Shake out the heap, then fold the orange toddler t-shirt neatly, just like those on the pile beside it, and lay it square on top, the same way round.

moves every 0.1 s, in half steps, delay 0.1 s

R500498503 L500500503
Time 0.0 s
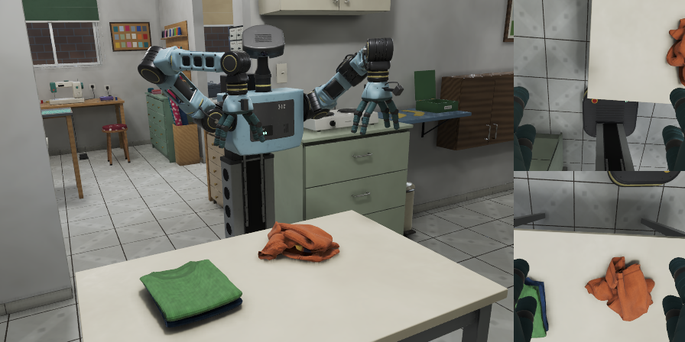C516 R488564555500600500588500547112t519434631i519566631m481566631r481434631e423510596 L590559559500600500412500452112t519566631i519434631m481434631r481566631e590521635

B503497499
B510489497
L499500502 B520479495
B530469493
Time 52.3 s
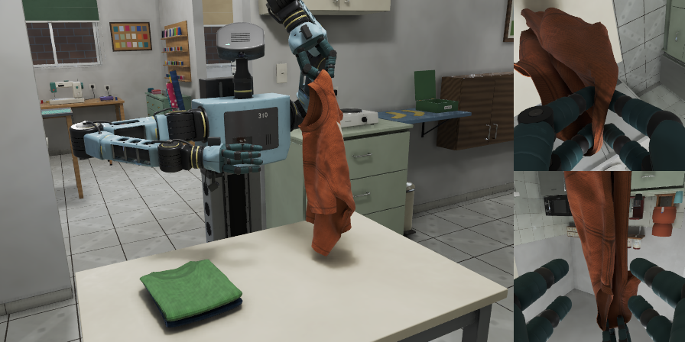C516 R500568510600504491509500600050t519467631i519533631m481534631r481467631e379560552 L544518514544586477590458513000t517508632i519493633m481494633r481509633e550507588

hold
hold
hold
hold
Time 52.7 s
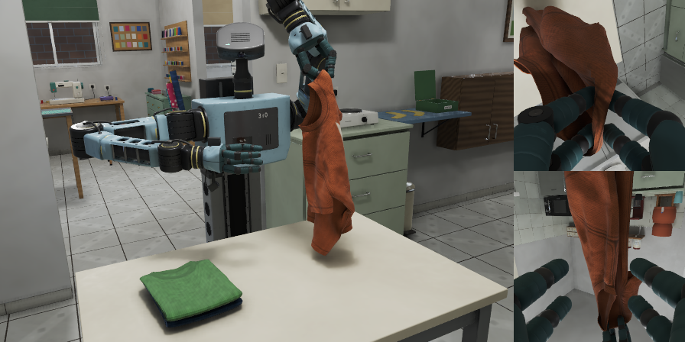C516 R500568510600504491509500600050t519467631i519533631m481534631r481467631e379560552 L544518514544586477590458513000t517508632i519493633m481494633r481509633e550507588

hold
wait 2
Re498494499
hold
Rt500502500i500498500m500498500r500502500
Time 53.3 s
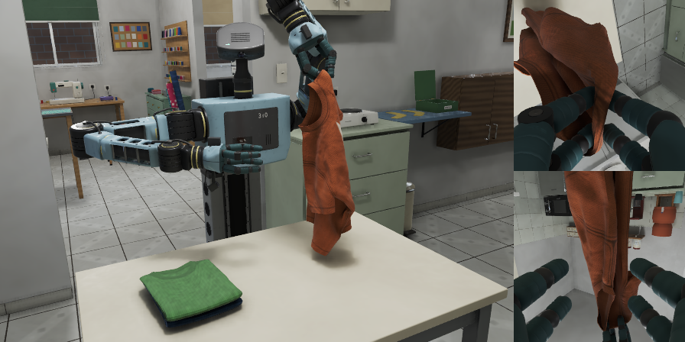C516 R500568510600504491509500600050t519467631i519533631m481534631r481467631e379559552 L544518514544586477590458513000t517508632i519493633m481494633r481509633e550506588

R508500506500502500500t500505499i500493499m500493499r500507499
R519500508t500501500i500499500m500499500r500501500
R534498511498506499500t500507499i500490499m500490499r500510499
R549498514500510497500t500501501i500500501m500499501r500500501e523502463
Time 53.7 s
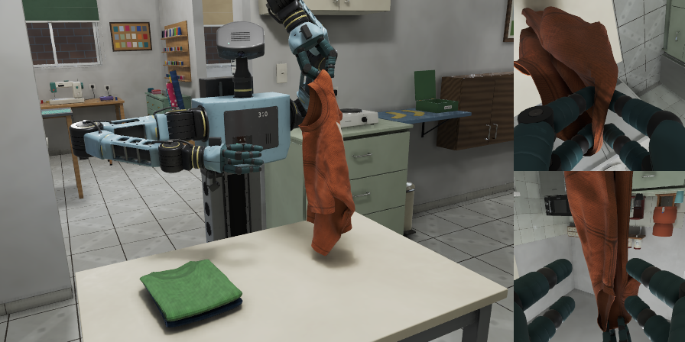C516 R502568510599503490510500599043t519470631i519530631m481530631r481470630e380559550 L544518514544586477590458513000t517508632i519493633m481494633r481509633e551506588

R561498518500512497500e528524456 Le490508498
R567500520500512497500i500503500
R570500522500512497500t500499500r500499500
R571498520501514496500m500501500e551606455
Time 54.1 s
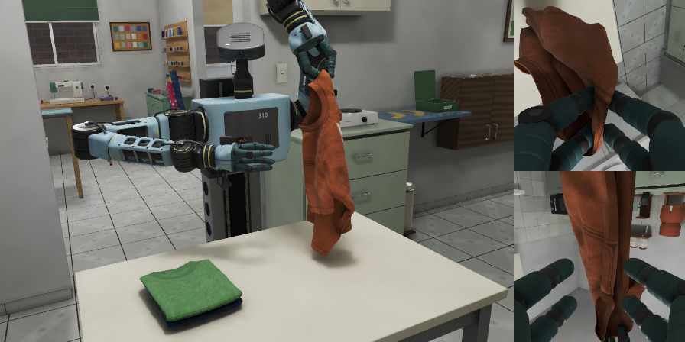C516 R510568512599503486514501599041t519471631i519529631m481528631r481471631e384562543 L544518514544587477590458513000t517508632i519493633m481494633r481509633e550507588

R563496515502516494500e552608463
R545496509501514496500e545590478
R529498508
hold
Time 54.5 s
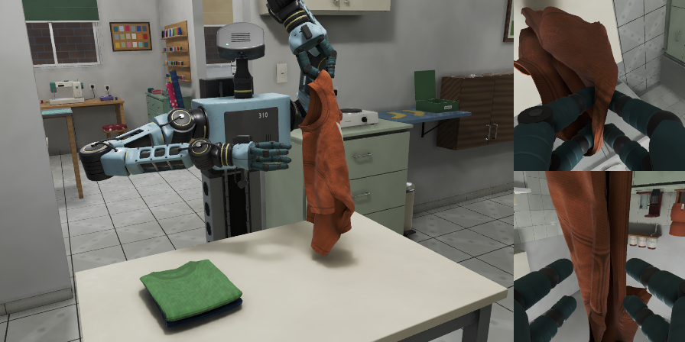C516 R520568514598501478522500598042t519471631i519529631m481529631r481471631e392576538 L544518514544587477590458513000t517508632i519493633m481494633r481509633e550507588

hold
hold
R502498504
hold
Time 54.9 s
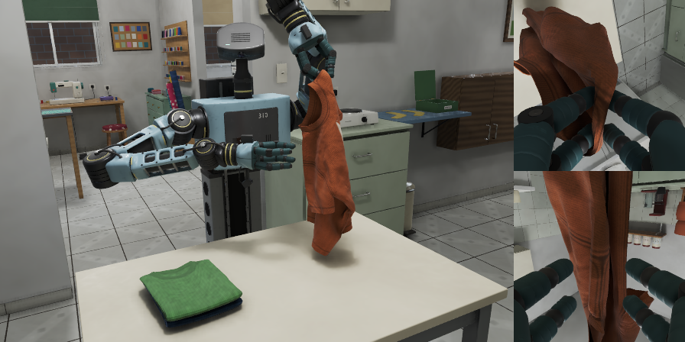C516 R521568515597500477523500597042t519471631i519529631m481529631r481471631e392578538 L544518514544586477590458513000t517508632i519493633m481494633r481509633e550507588

hold
R506498502t500505500i500496500m500495500r500505500
R514498500
R524498497i500495500r500504500
R532498496t500506498i500491498m500490497r500509498
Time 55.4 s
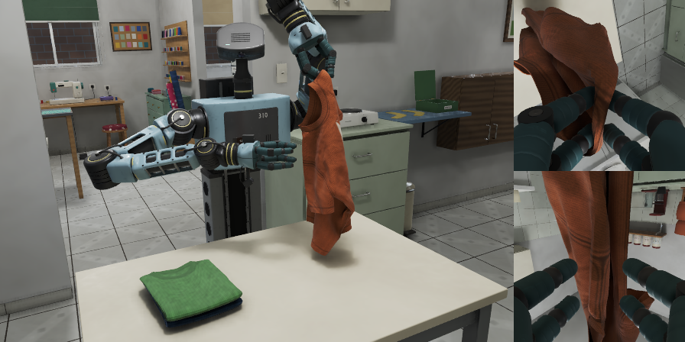C516 R523568514597500477523500597034t519476631i519526631m481525631r481475631e394579536 L544518514544586477590458513000t517508632i519493633m481494633r481509633e550507588

R535498495t500501500i500498500m500499500r500501500
R538498495t500499500
R538496497r500497501
R538496497m500502500
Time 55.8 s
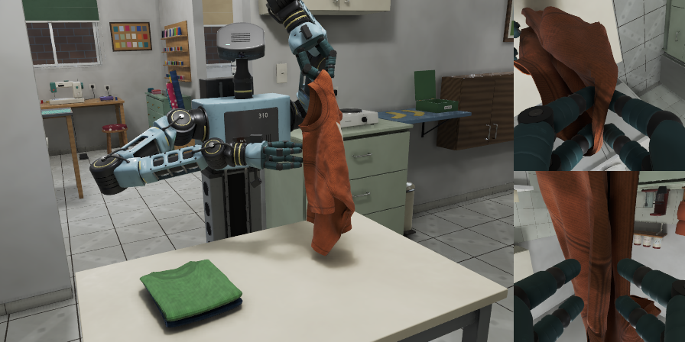C516 R528568513597500477523500597030t519476631i519523631m481523631r481477631e400582533 L544518514544586477590458513000t517508632i519493633m481494633r481509633e550507588

R533496498
R526498498
R517498500
hold
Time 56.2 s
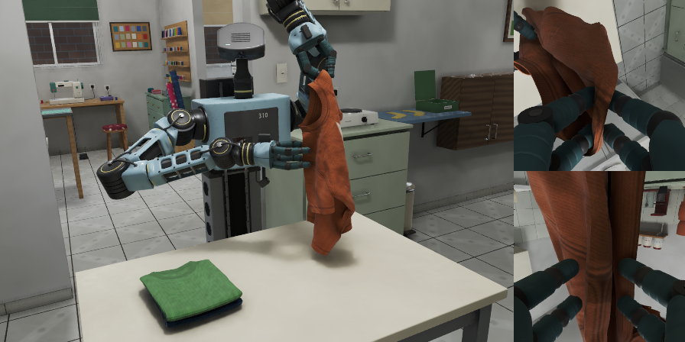C516 R533567512597500477523500597031t519476631i519523631m481524631r481476631e405584530 L544518514544586477590458513000t517508632i519493633m481494633r481509633e550507588

R503498502
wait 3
Rt500503500i500497500m500497500r500504500
Rt500505500i500496500m500495500r500505500
Rr500505500
Rt500505500i500496500m500495500r500505500
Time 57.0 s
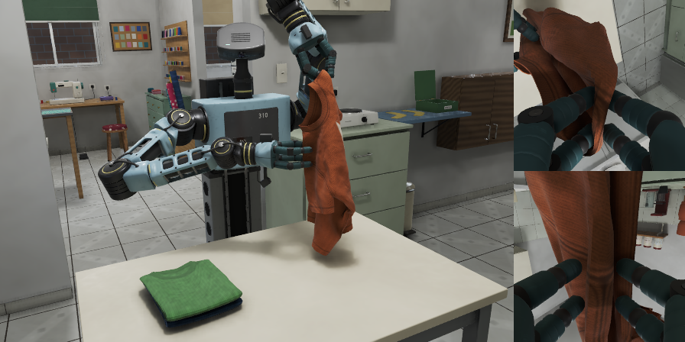C516 R533567512597500477523500597024t519480631i519520631m481520631r481480631e405584530 L544518514544586477590458513000t517508632i519493633m481494633r481509633e550507588

Rt500504500i500496500m500495500r500505500
Rt500504500i500496500r500505500
Rt500504500i500496500m500495500r500505500
Rt500504500i500496500m500496500r500505500
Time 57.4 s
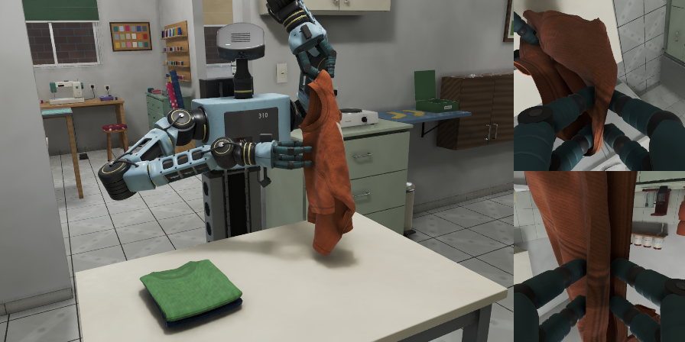C516 R533567512597500477523500597015t519485631i519516631m481515631r481486631e405584530 L544518514544586477590458513000t517508632i519493633m481494633r481509633e550507588

Rt500504500i500496500m500496500r500505500
Rt500504500i500496500m500495500r500505500
Rt500504500i500496500r500505500
Rt500505500i500496500m500495500r500505500
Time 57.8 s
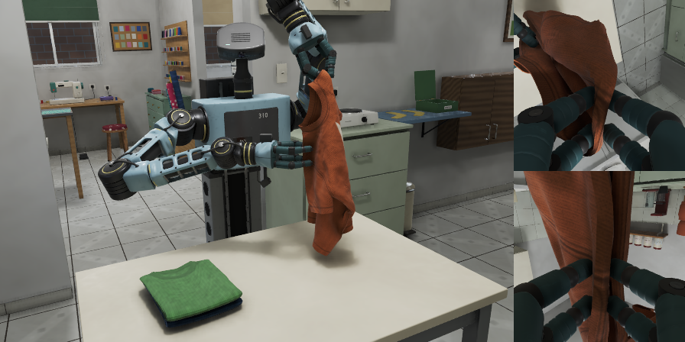C516 R533567512597500477523500597006t519490631i519512631m481510631r481491631e405584530 L544518514544586477590458513000t517508632i519493633m481494633r481509633e550507588

Rt500505500i500496500m500495500r500505500
Rt500505500i500496500m500495500r500506500
Rt500505500i500496500m500494499r500507499
Rt500506500i500499500m500493499
Rt500505499i500498499m500496498r500505498
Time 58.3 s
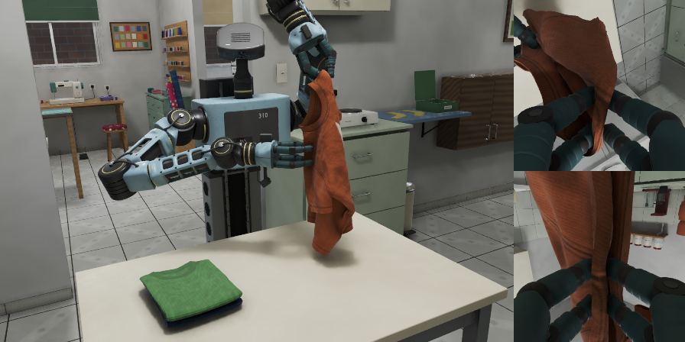C516 R533567512597500477523500597001t519494632i519510632m481510633r481493633e405584530 L544518514544586477590458513000t517508632i519493633m481494633r481509633e550507588

Rt500511494i500483492m500482491r500519490
Rt500520487i500467481m500467479r500534478
Rt500528479i500457468m500457466r500543464
Rt500529480
Ri500459469
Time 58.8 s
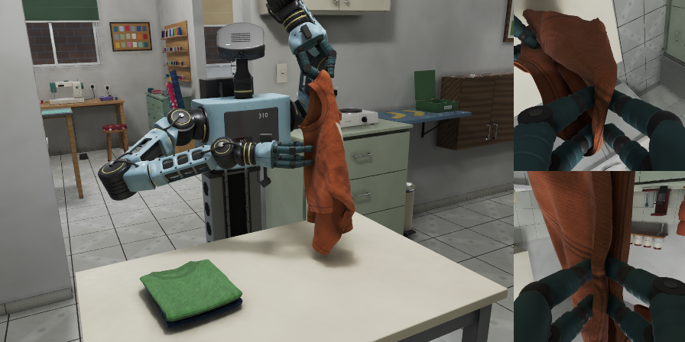C516 R533567512597500477523500597000t518495632i519510631m481509632r481494633e405584530 L544518514544586477590458513000t517508632i519493633m481494633r481509633e550507588

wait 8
R498496503498500503500 L504498508500502500500
R493490503495500507500 L508498510498508499500
R487482501492498514500 L511496515500514497500e530482523
R483478500490498518500 L515494520500518497500e537478531
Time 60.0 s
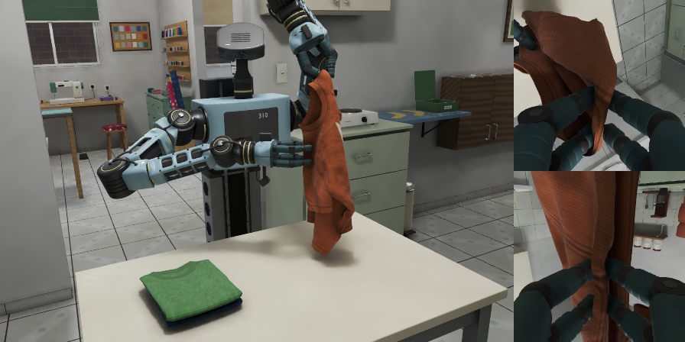C516 R532566512597503477523502597000t518495632i519510631m481509632r481494633e404581529 L545518515544586475590457510000t517508632i519493633m481494633r481509633e552506589

R480472501490498522500 L518494523500522497500e540478533
R477472501488498524500 L518494523500522497500
R477470501487496525500 L518496523500524497500
R480470501487496525500 L518496523500524497500
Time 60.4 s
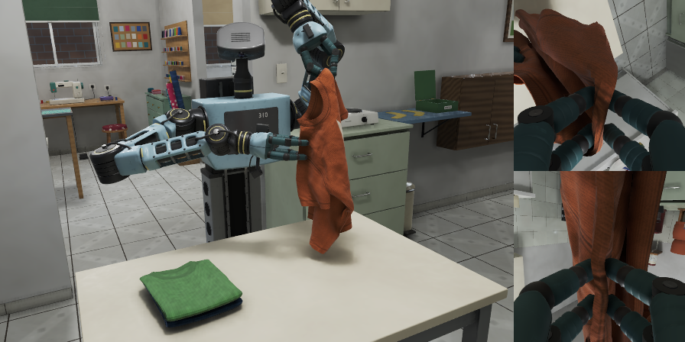C516 R529562512597513478521511597000t518495632i519509631m481509632r481494633e401569528 L548517518543585470589455500000t517508632i519493633m481494633r481509633e559503595

R481468499488496524500 L516496523500524497500
R483468500487498522500 L516496523500524497500
R482466502487498522500 L515498520500524497500
R482468502486498524500 L515498520500524497500
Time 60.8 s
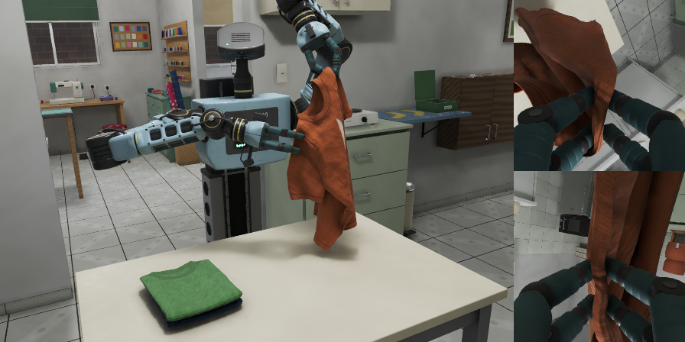C516 R526558511595524478517520596000t518495632i519509631m481509632r481494633e399562528 L550517520540584464588453488000t517508632i519493633m481494633r481509633e566501600

R482466502487496525500 L515498520500524497500
R483466503487496525500 L514496522500522497500
R485466504488496524500 L515496520500522497500
R485466504488496524500 L513496519500524497500
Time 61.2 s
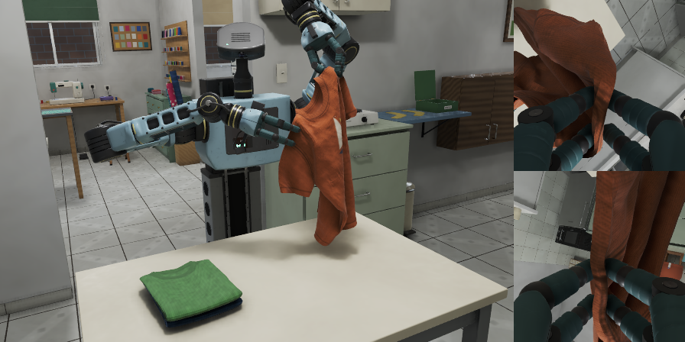C516 R522553511591535478512528595000t518495632i519509631m481509632r481494633e400557528 L552516523536583459585452477000t518508632i519493633m481494633r481509633e572502604

R485466504488498524500 L513498519501524496500
R484466501488498524500 L513498519501524496500
R486464502487498522500 L513498519501524496500
R486464502487498522500m500458467 L512498518500524497500
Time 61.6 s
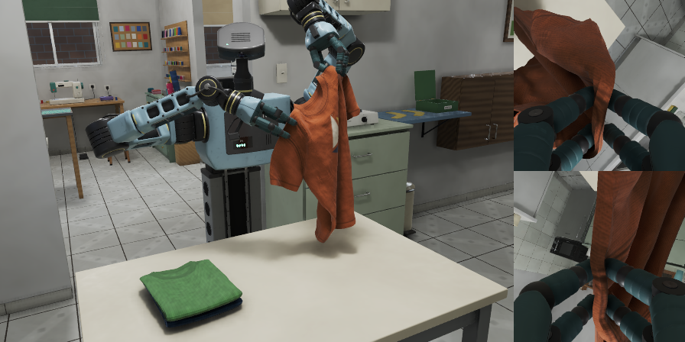C516 R520548511586545477507535593000t518495632i519509631m481509632r481494633e402553526 L554516525532583454580450466000t518508632i519493633m481494633r481509633e577502607

R488464504486496524500 L512498518500524497500
R486464502487496525500 L512500518498524496500
R488464504487496525500 L512500518498524496500
R488464504488498524500r500543465 L510500517500524497500
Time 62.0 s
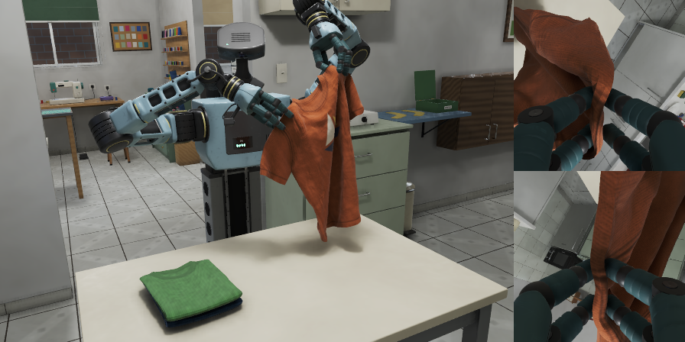C516 R518543511580554475500542591000t518495632i519509631m481509632r481494633e406549525 L556516528528582449573448456000t518508632i519493633m481494633r481509633e582504610

R488464504487498522500 L510498517500524497500
R488464504487498522500 L509498516500524497500
R488464504487498522500 L510500517501524496500
R488462504488498524500 L509500516501524496500
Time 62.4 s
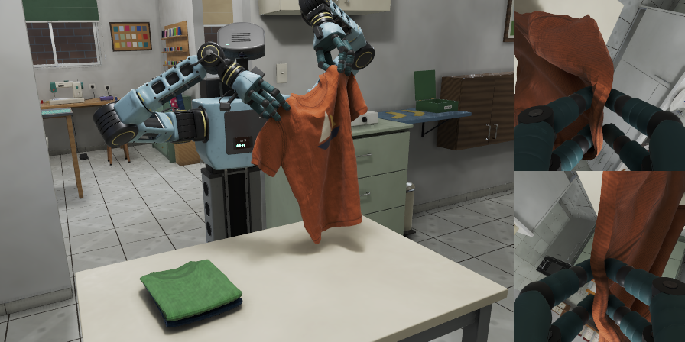C516 R515537511573562472493548587000t518495632i519509631m481509632r481494633e410543523 L557516530522581446566447447000t518508632i519493633m481494633r481509633e587506613

R489462505488498524500 L509500516501524496500
R489462505488498524500 L509500516500524497500
R489462505486498524500 L509500516498524496500
R491462506486496524500 L509502516498524496500
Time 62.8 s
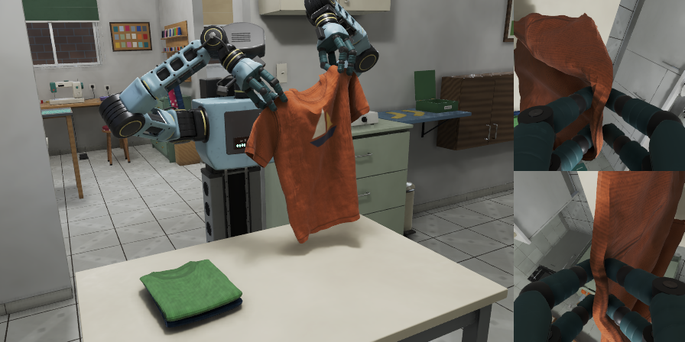C516 R513532511565569469485552584000t518495632i519509631m481509632r481494633e416538523 L558516532517581443558445439000t518508632i519493633m481494633r481509633e591509616

R491462506486496524500 L507502515498524496500
R491462506488498524500e531456507 L507502515500524497500
R492460504488498524500 L505502513501524496500
R492460504487498522500 L504502515501524496500
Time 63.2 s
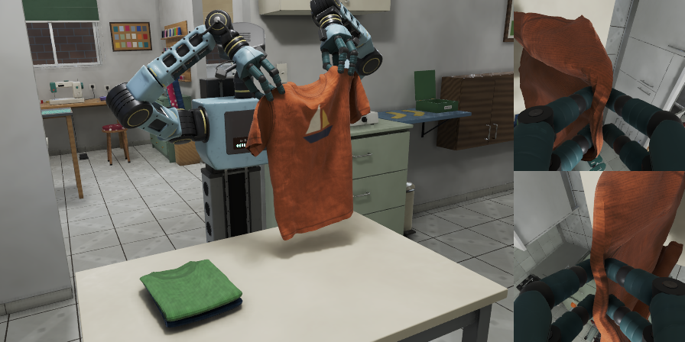C516 R512526512556575465477555580000t518495632i519509631m481509632r481494633e421531524 L559517533511580441548444433000t518508632i519493633m481494633r481509633e595511618

R492460504487498522500 L504502515501524496500
R493460507487498522500 L504504515500522497500
R494466505489498519500 L502504511500520497500
R497472505491498516500 L501502508500516497500
